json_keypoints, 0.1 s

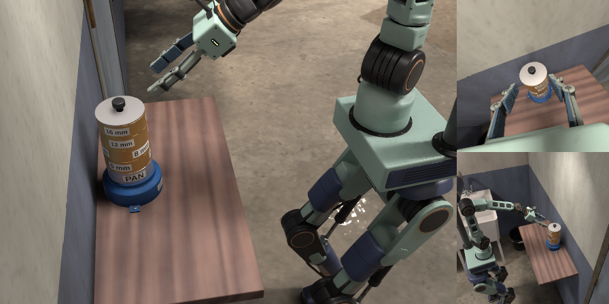R 546 -32 1165, 74 -15 -66, -20 -98 0, 78. Camera 628 863 1748, -18 -72 -67, -97 25 0
{"arm": {"points": [457.3, -14.3, 1243.5, 555.5, 16.1, 1164.6, 536.4, -79.6, 1164.4]}}

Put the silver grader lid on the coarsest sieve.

{"done": true}
